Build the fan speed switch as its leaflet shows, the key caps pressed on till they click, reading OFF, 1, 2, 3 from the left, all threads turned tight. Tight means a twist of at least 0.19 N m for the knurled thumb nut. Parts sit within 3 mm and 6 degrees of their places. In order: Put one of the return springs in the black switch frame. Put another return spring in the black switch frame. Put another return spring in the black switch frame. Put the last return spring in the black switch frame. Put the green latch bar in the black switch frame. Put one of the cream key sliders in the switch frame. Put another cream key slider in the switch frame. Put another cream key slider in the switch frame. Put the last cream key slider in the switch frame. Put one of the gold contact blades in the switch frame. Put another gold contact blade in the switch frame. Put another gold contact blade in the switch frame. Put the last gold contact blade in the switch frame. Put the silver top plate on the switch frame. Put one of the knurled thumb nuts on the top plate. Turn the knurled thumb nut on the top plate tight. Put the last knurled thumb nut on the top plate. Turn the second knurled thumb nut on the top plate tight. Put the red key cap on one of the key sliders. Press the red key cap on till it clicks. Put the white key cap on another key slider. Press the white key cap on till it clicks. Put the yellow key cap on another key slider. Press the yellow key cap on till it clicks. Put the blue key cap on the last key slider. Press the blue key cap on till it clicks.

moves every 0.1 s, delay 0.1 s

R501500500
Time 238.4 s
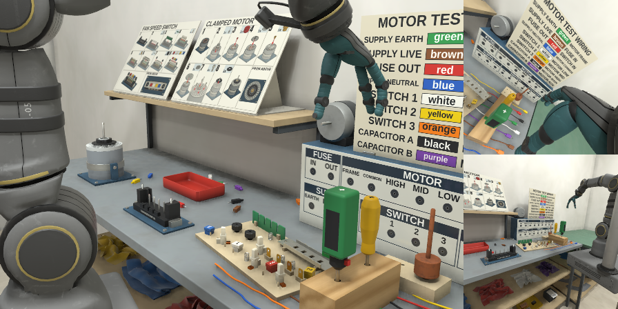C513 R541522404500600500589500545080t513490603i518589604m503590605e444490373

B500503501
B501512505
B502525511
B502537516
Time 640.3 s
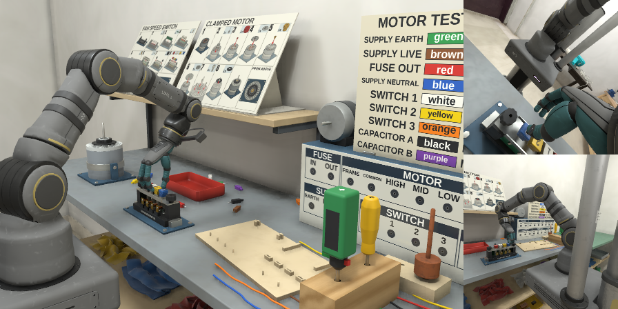C513 R454585521501600500422501438024t513521605i520557605m505558605e433512478

hold
hold
hold
R500493500t500498499i500503500m501503500
R500487500t500492499i500509500m501508500
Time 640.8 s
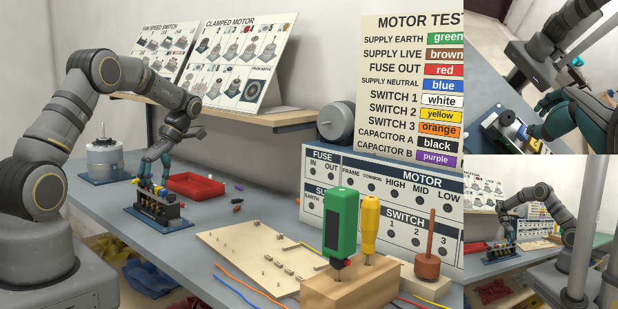C513 R454584521500600500422500438024t513521605i520557605m505558605e433512477

R499477500500502500500t500490500i500510500m500510500
R498470501500506500500
R495463502500512500500
R492461504500518500500m500501500
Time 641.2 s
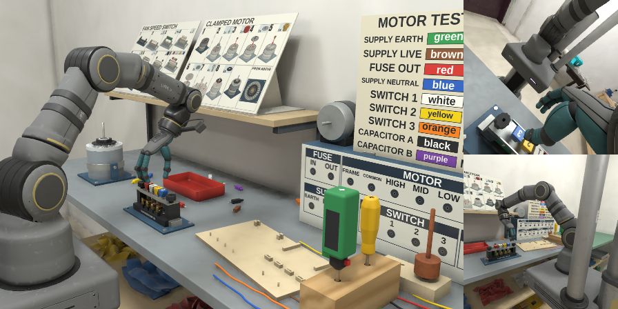C513 R454578521500600500421500439042t512512604i520567605m505567605e433511476

R492470503500519501500
R494484503500515501500
R496494501500510501500
hold
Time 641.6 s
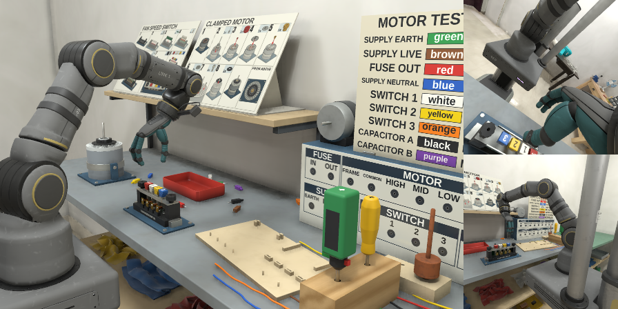C513 R451569523500600500411500455045t512510605i520568605m505568605e431508473

hold
hold
hold
hold
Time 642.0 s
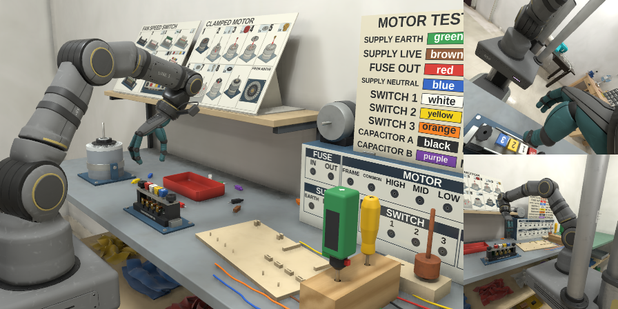C513 R451568523500600500409500459045t512510605i520568605m505568605e431508472

hold
hold
hold
hold
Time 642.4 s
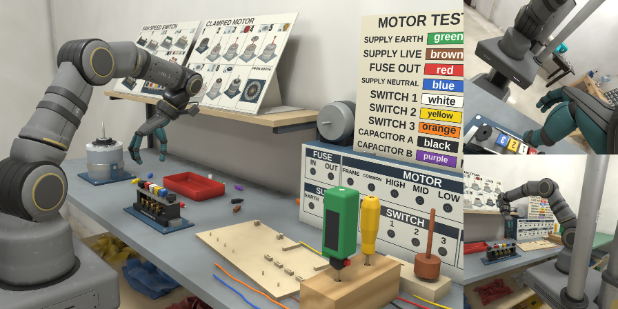C513 R450568523500600500409500459045t512510605i520568605m505568605e431508472

hold
hold
hold
hold
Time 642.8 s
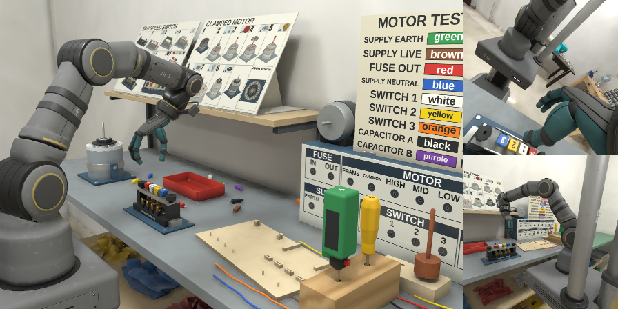C513 R450568523500600500409500459045t512510605i520568605m505568605e431508472

done
